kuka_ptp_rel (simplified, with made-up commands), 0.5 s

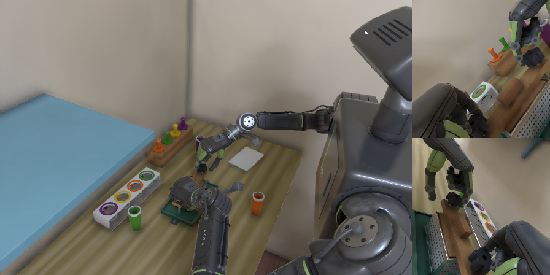R joints -2 56 -11 109 87 -39 -39, 441 -254 87, 25 27 -93, 66 66 37, 30, tips 15 16 124, 15 80 126, 7 44 74, -10 40 66, -21 39 60. L joints 45 20 -77 107 4 -55 55, 457 -88 87, 30 -23 -93, -75 55 -37, 31, tips 15 -16 124, 15 -80 125, 6 -43 74, -10 -40 66, -21 -39 60. Torso joints 425. Base. Camera 217 567 817, 22 -79 -58, -95 -30 5

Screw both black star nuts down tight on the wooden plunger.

R: PTP_REL {A1 -6.76, A2 2.15, A3 6.06, A4 -0.64, A5 7.69, A6 0.19, A7 -8.14}
R: GRIP(26.3)
R: SET_index({index_x 1.0, index_y -3.2, index_z -0.9})
L: PTP_REL {A1 -2.65, A2 3.82, A3 -0.28, A4 5.76, A5 -2.81, A6 -2.02, A7 1.03}
L: GRIP(26.7)
L: SET_index({index_x -0.8, index_y 3.6, index_z 0.7})
SET_torso({t1 1.9})
